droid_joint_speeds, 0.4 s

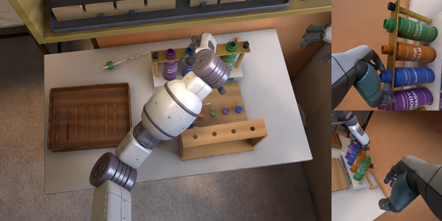R joints 114 79 -96 93 127 -40 -48, 737 -471 269, 23 20 -95, 70 64 31, 47, tips 21 24 154, 30 92 155, 5 92 155. L joints 70 5 -48 93 -3 -87 -5, 833 -71 194, 41 52 -75, -79 61 -1, 18, tips 25 -31 133, 25 -85 135, 9 -55 82. Torso joints 481. Base. Camera 263 77 1195, 33 -4 -94, -13 -99 0

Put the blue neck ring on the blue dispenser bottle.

[0.00, 0.00, 0.00, 0.00, 0.00, 0.00, 0.00, 0.60, 0.000, 0.000, 0.000, 0.000, 0.000, 0.000, 0.000, 0.000, 0.000, 0.00, 0.00, 0.00, 0.00, 0.00, 0.00, 0.00, 0.79, -0.001, 0.021, 0.002, -0.004, -0.020, 0.003, 0.000, 0.000, 0.000, 0.000, 0.000, 0.000, 0.000]
